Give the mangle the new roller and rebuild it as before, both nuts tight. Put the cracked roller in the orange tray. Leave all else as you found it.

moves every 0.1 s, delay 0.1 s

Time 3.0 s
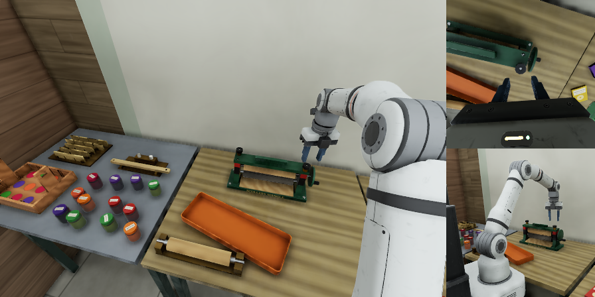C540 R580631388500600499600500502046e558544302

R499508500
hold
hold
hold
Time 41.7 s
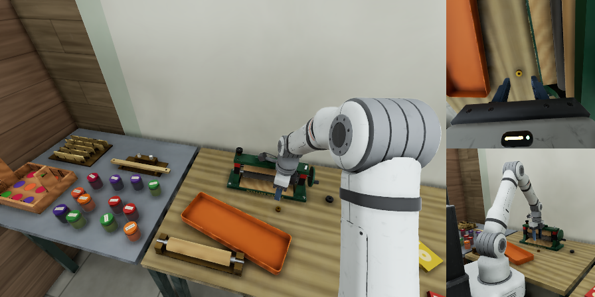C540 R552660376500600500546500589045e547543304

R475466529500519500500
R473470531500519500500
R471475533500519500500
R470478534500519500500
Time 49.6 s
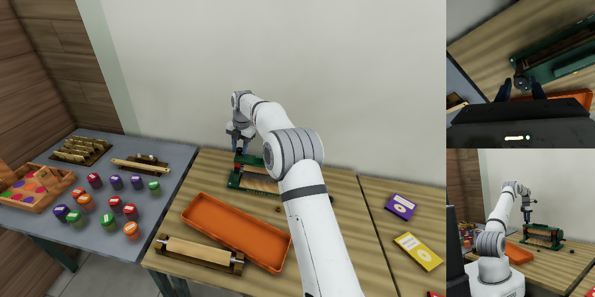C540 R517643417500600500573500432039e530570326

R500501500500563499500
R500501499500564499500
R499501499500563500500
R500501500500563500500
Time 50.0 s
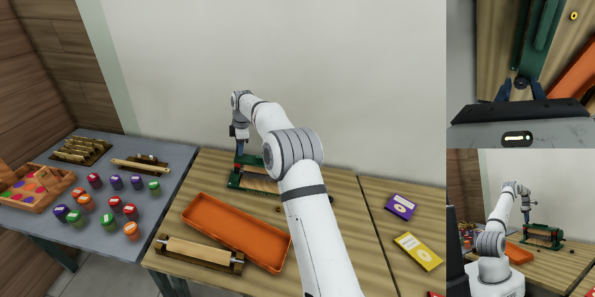C540 R517643417500600500493500400039e530570326

R500501500500563500500
R500501500500564500500
R500500499500564500500
R500501500500563500500
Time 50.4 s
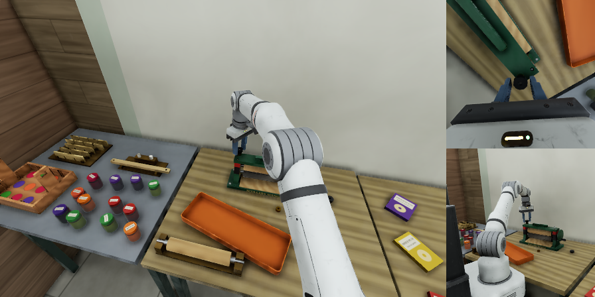C540 R517643417500600500418500443039e530570326

R500501500500563500500
R500501500500563500500
R500500499500564500500
R500501500500564500500
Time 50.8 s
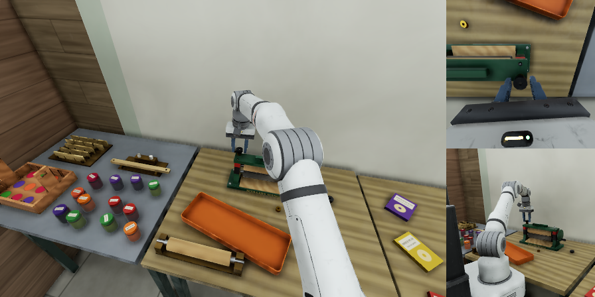C540 R517643417500600500404500529039e530570326

R500501500500563499500
R500501500500563499500
R500501500500563500500
R500501500501563500500
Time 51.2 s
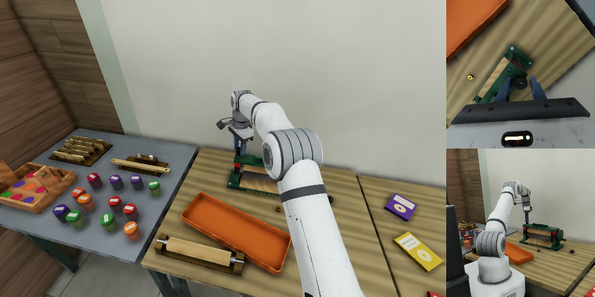C540 R517643417500600500463500593039e530570326

R501501499500563500500
R500500499500564500500
R500501500500564500500
R500501500500563499500
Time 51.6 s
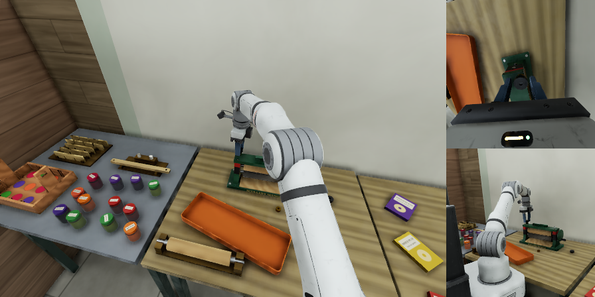C540 R517643417500600500550500587039e530570326

R500501500500550499500
R500501500500526500500
hold
hold
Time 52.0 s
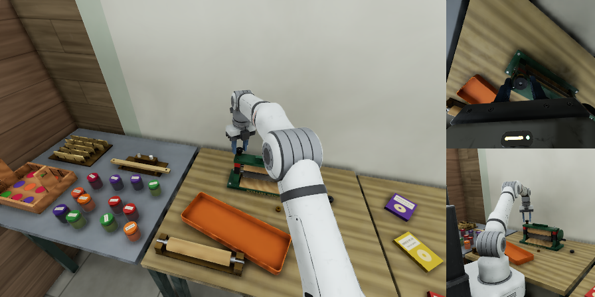C540 R517643417500600500593500537039e530570327

hold
R500500499500500500479
hold
hold
hold
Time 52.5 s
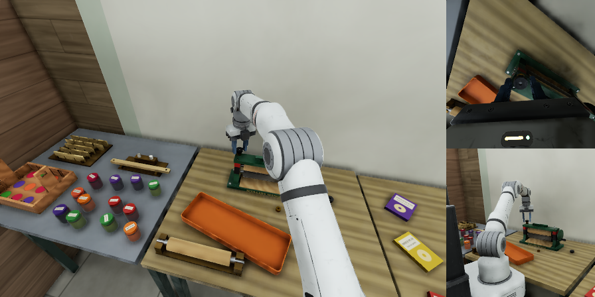C540 R517643417500600500593501536035e530570326

hold
hold
R500501500500487500500
R500501500500463500500
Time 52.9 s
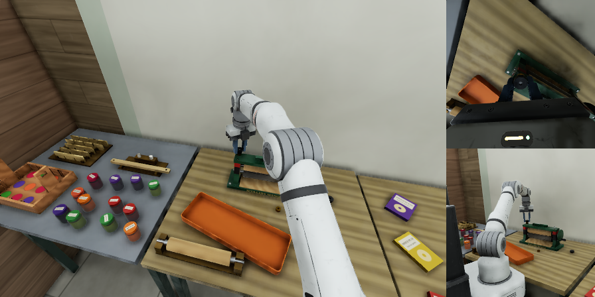C540 R517643417500600500593501536028e530570326

R499501500500444500500
R499501500500437500500
R499501500500437500500
R499501500500437500500
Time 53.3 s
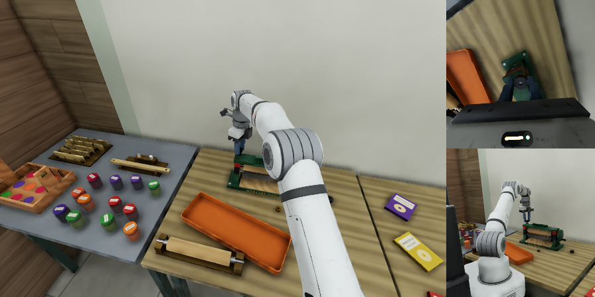C540 R517643417500600500551500586028e530570326

R499501500500437501500
R499501500500436501500
R499501500500436501500
R499501500500437501500
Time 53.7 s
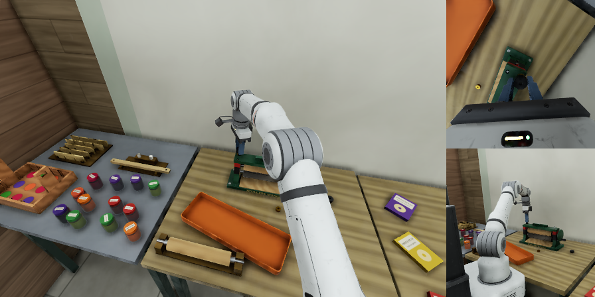C540 R517643417501600500464500593028e530570326

R499501499499437501500
R499501499499437501500
R499501499499437501500
R499501499499436501500
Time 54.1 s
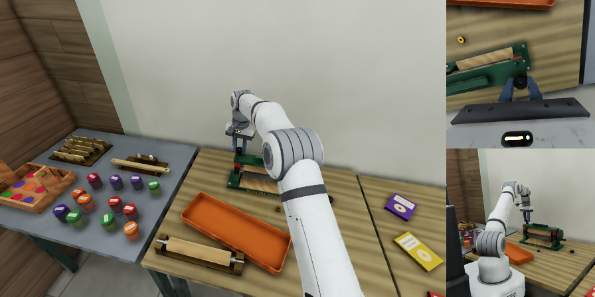C540 R517643417501600500405500531028e530570326

R500501499499436501500
R500501499499437501500
R500501499499437500500
R500501499499437500500
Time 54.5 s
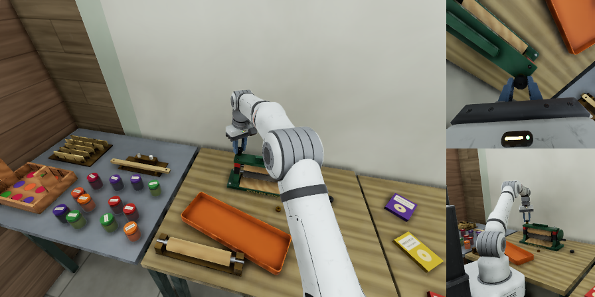C540 R517643417500600501417501445028e530570326

R500501499499437500500
R500501499499436500500
R500501499499436500500
R500501500499437500500
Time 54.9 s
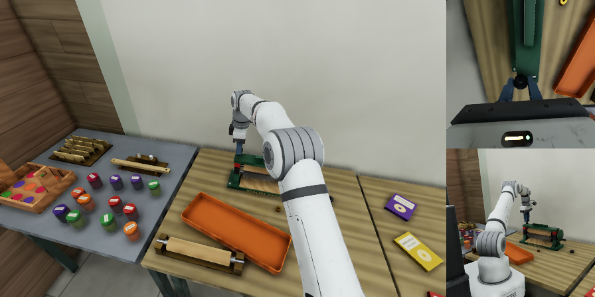C540 R517643417500600501491501400028e530569326

R500501500499437499500
R500501500499437499500
R500501500499436499500
R500501500499436499500
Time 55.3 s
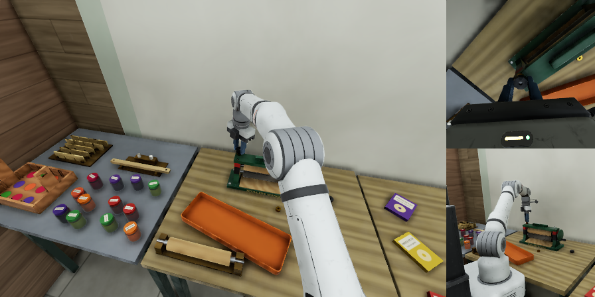C540 R517643417499600501572501431028e530569326

R500501500499450499500
R500501500499474499500
hold
hold
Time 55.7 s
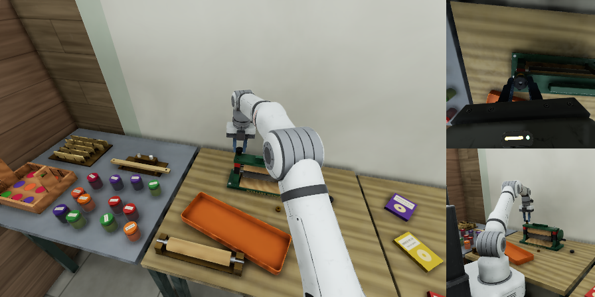C540 R517643417499600500600501491028e530570326

hold
R500501500500500499511
hold
hold
hold
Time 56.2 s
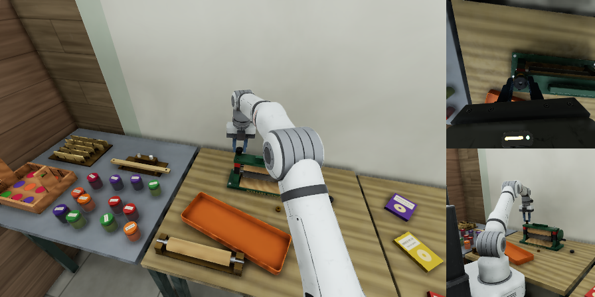C540 R517643417500600500600500492035e530570326

R500501500500514500500
R500501500500537500500
R500501500500556500500
R500501499500562500500
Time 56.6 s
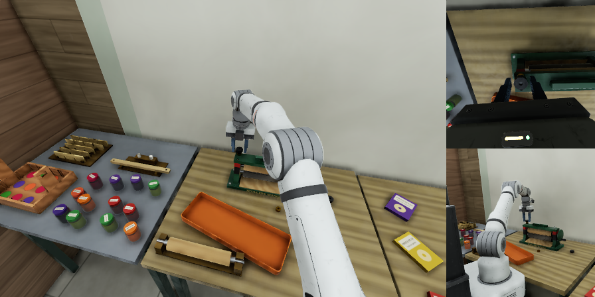C540 R517643417500600500595500470039e530570326

R500501499500563500500
R500501500500563499500
R500501500500564499500
R500501500500564500500
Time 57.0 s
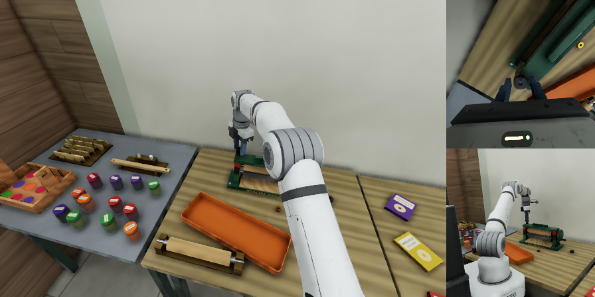C540 R517643417500600500537500407039e530570326

R500500500500563500500
R500501500500563500500
R500501500500563500500
R500501499500564500500
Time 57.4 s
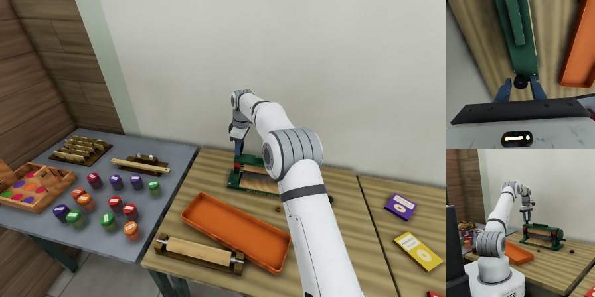C540 R517643417500600500450500413039e530570326

R500500499500564499500
R500501500500563499500
R500501500500563500500
R500501500500563500500
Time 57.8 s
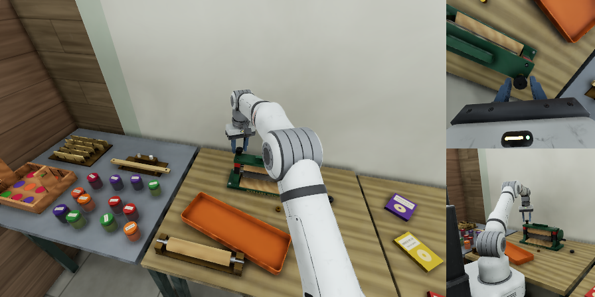C540 R517643417500600500401500485039e530570326

R500501499500563500500
R500501500500563500500
R500500500501564500500
R500501500500564499500
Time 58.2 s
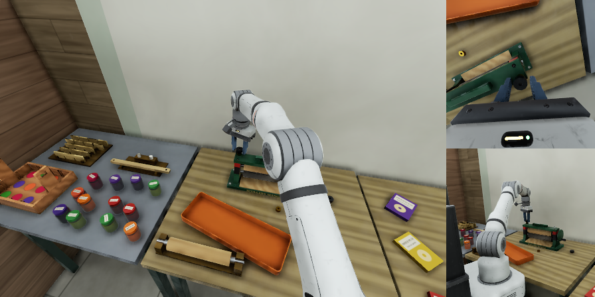C540 R517643417500600500426500567039e530570326

R499501499500563500500
R500502500500563500500
R501500500501563500500
R500501500500563499500
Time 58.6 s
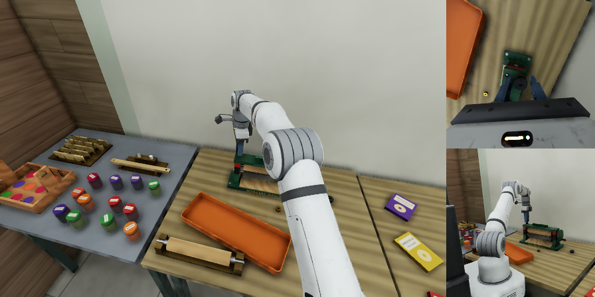C540 R517643417500600500507500600039e530570326

R500501499500564500500
R500501499500564500500
R500500500500550500500
R500501500500526499500
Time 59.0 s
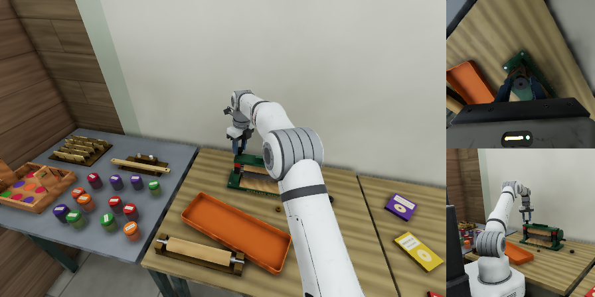C540 R517643417500600500582500557039e530570326

hold
hold
hold
R500501500500500500479
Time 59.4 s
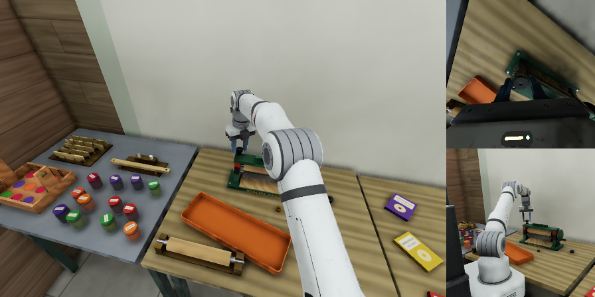C540 R517643417500600500593500536039e530570326

hold
hold
hold
hold
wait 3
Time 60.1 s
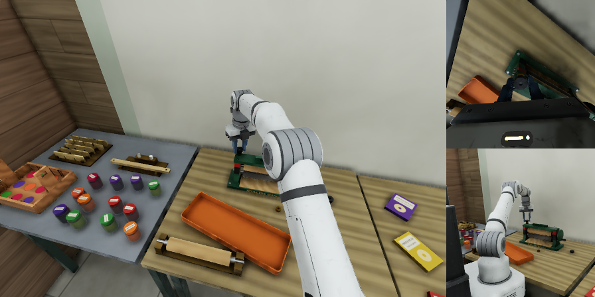C540 R517643417500600500593500536029e530570326

hold
hold
R500501500500486501500
R500500500500462501500
R500500500500444501500
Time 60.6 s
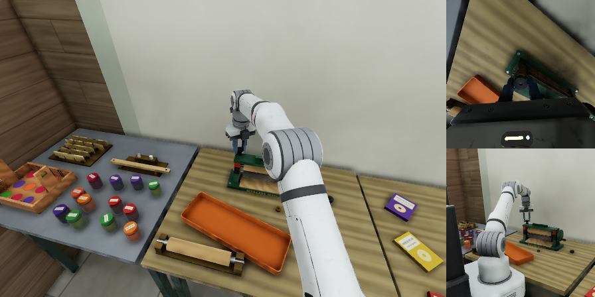C540 R517643417500600500591500542028e530570326

R500500500500438501500
R500500500500437501500
R500500500499437501500
R500500500499437501500
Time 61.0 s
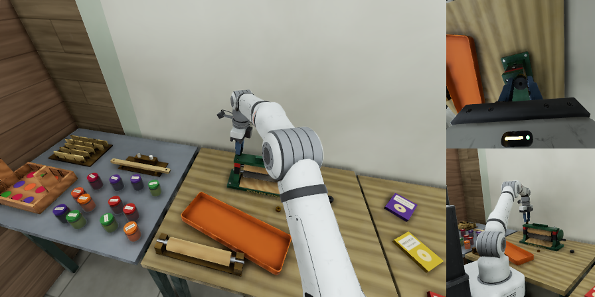C540 R517643417501600500530499595028e530570326

R500500500499437501500
R500500500499437501500
R500500500499436500500
R500500500499436500500
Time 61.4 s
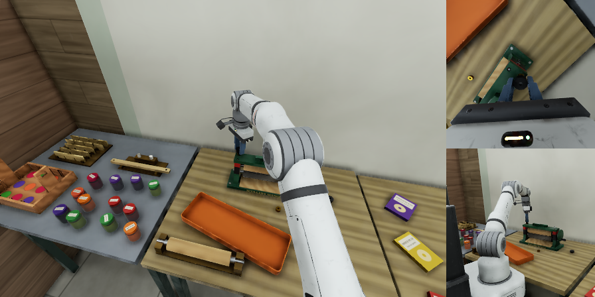C540 R517643417500600501445499583028e530570326

R500500500499437500500
R500500500499437500500
R500500500499437500500
R500500500499437500500
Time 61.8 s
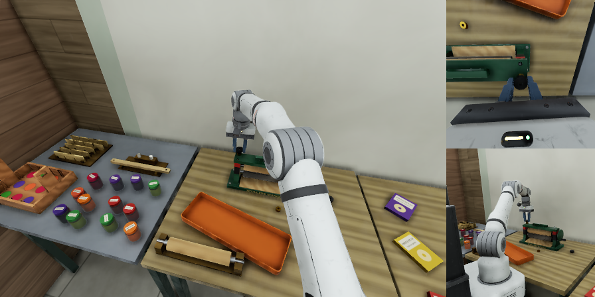C540 R517643417500600500400500509028e530570326

R500500500500436500500
R500500500500436500500
R500500500500437500500
R500500500500437500500
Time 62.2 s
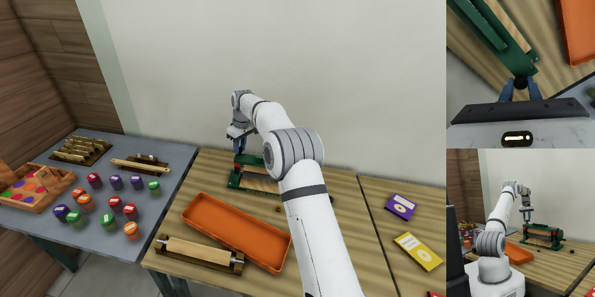C540 R517643417500600500431500427028e530570326

R499500500500437500500
R499500500500436500500
R499500500500436500500
R499500500500437500500
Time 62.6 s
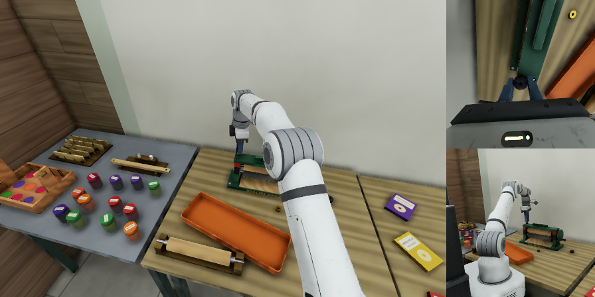C540 R517643417500600500514500401028e530570326

R499500500500437500500
R499500500500437500500
R500500500500436500500
R500500500499450500500
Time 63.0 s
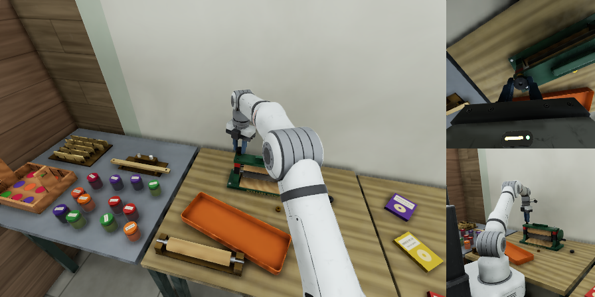C540 R517643417500600500586500449028e530570326

R500500500499474500500
R500500500500492500500
hold
hold
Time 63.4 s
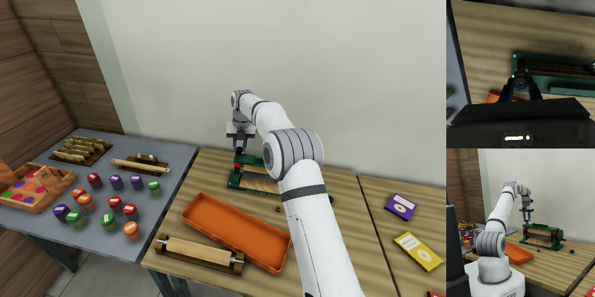C540 R517643417500600500600500492028e530570326

hold
R500500500500501500511
hold
R500501499
hold
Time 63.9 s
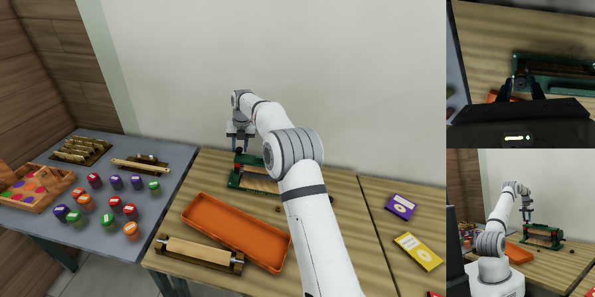C540 R517642417500600500600500492039e530570326

R500501499500513500500
R500501500500537500500
R500501500500555500500
R500501500500562500500
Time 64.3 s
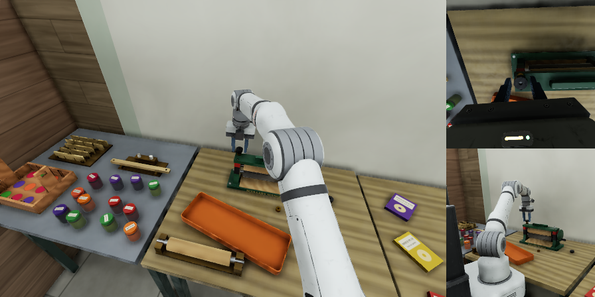C540 R517642417500600500595500470039e530570326

R500501499500563500500
R500501499500564500500
R500501500500564499500
R500501500500563499500
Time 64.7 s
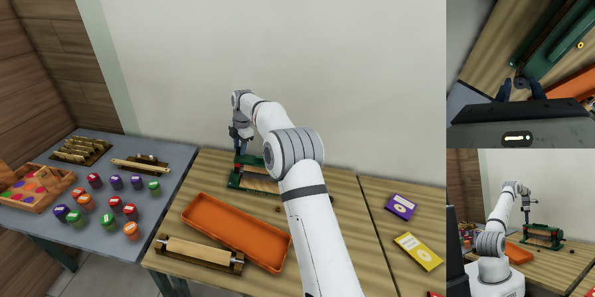C540 R517642417500600500537500407039e530570326

R499501500500563500500
R500501500500563500500
R500501500500564500500
R500501500500564500500
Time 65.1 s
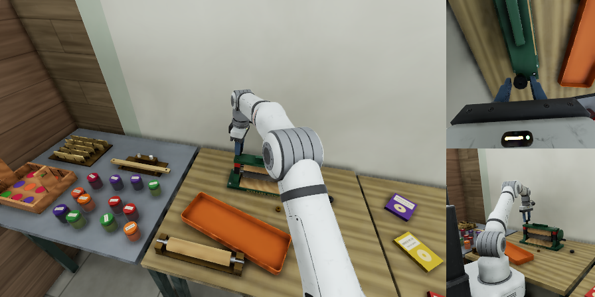C540 R517642417500600500450500413039e530570326

R500500499500563500500
R500500499500563500500
R500501500500563500500
R500501500500563500500
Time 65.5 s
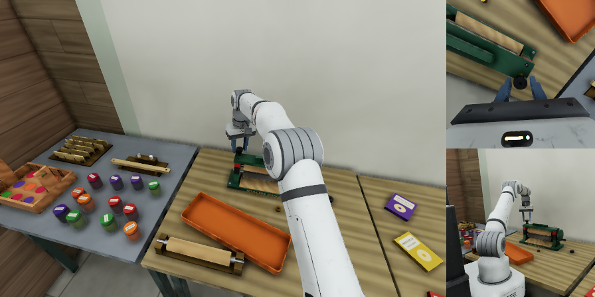C540 R517642417500600500401500485039e530570326

R500501500500563500500
R500501499500564499500
R500501500500564499500
R500501500500563500500
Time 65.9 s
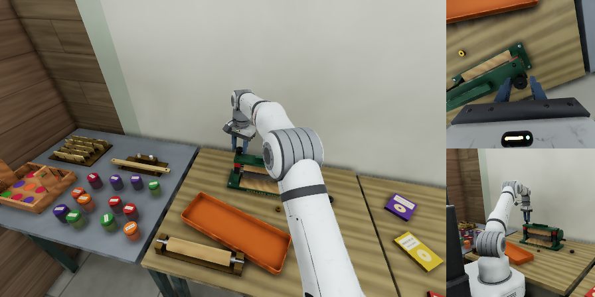C540 R517642417500600500426500568039e530570326

R500501500500563500500
R500501499500563500500
R500501500501563500500
R500501500501564500500
